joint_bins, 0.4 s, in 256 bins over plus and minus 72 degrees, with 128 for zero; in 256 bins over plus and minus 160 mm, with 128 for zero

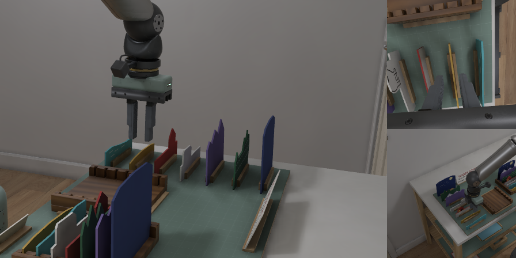R joints -23 25 39 109 -20 52 -16, 315 380 81, 0 -1 -100, -100 5 0, 24. Torso joints 416. Base. Camera 694 -639 413, -25 93 -28, 96 27 5

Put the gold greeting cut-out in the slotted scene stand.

126 131 127 130 125 124 128 55 128 128 128 128
